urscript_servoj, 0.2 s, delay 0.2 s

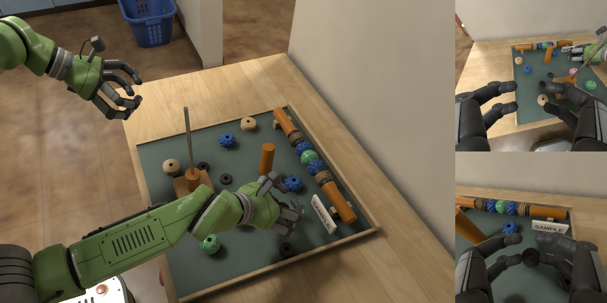R joints -6 -6 32 67 20 -44 90, 677 -116 74, 81 17 -56, 21 -98 1, 17, tips 18 -19 130, 18 14 129, -18 20 130, -18 -22 130. L joints 1 -52 39 130 33 -78 100, 431 162 217, 78 -16 -61, -20 -98 0, 40, tips 18 28 131, 18 -28 130, -18 -28 130, -18 28 130. Torso joints 791. Base. Camera 402 -460 731, 23 61 -76, 94 -35 1
servoj([-0.0963, -0.1077, 0.5581, 1.1780, 0.3557, -0.7712, 1.5758]) # right
rq_move(220) # right
set_thumb([0.018, -0.019, 0.130]) # right
set_index([0.018, 0.014, 0.129]) # right
set_middle([-0.018, 0.020, 0.130]) # right
set_ring([-0.018, -0.022, 0.130]) # right
servoj([0.0211, -0.8996, 0.6765, 2.2739, 0.5736, -1.3564, 1.7377]) # left
rq_move(173) # left
set_thumb([0.018, 0.028, 0.131]) # left
set_index([0.018, -0.028, 0.130]) # left
set_middle([-0.018, -0.028, 0.130]) # left
set_ring([-0.018, 0.028, 0.130]) # left
set_torso([0.791])
set_base([0.000, 0.000, 0.0000])

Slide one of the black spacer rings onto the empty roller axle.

servoj([-0.0592, -0.3782, 0.7815, 1.4845, 0.4827, -1.0874, 1.6497]) # right
rq_move(221) # right
set_index([0.018, 0.014, 0.128]) # right
set_middle([-0.018, 0.015, 0.129]) # right
set_ring([-0.018, -0.017, 0.128]) # right
servoj([0.0210, -0.8986, 0.6791, 2.2729, 0.5742, -1.3600, 1.7399]) # left
set_base([0.000, 0.000, 0.0001])
